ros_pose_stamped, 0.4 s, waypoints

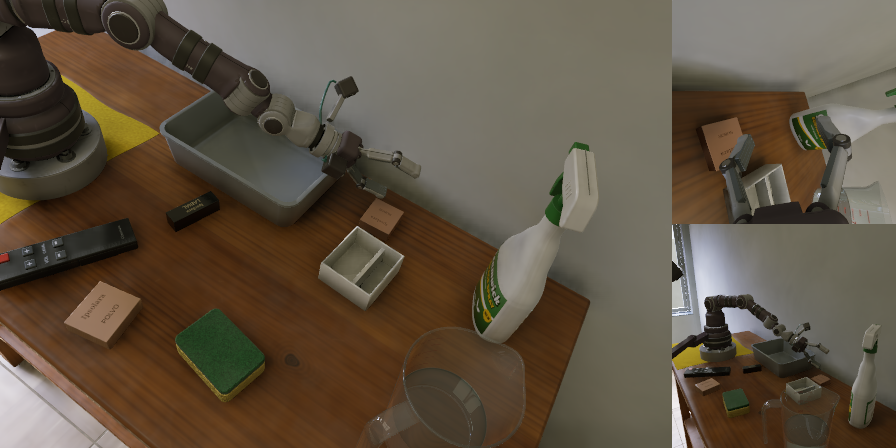R 494 -185 105, 87 -27 -42, 32 -37 87, 68. Camera 250 -643 593, 23 61 -76, 97 -20 13
pose: {position: {x: 0.4942, y: -0.1852, z: 0.1055}, orientation: {x: 0.739, y: 0.408, z: 0.373, w: 0.386}}
gripper: {position: 0.0680}

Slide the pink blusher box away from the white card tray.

pose: {position: {x: 0.4958, y: -0.1848, z: 0.0964}, orientation: {x: 0.737, y: 0.409, z: 0.374, w: 0.387}}
